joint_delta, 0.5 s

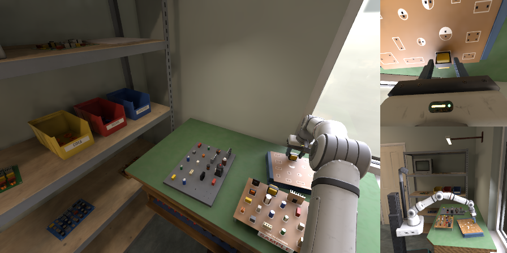R joints 13 54 58 3 57 -12, 794 -154 66, 21 0 -98, 2 100 0, 50. Torso joints 407. Base. Camera 9 177 659, 81 25 -54, 30 -96 0

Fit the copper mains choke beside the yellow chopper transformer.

R494482490498531508500 B500500500
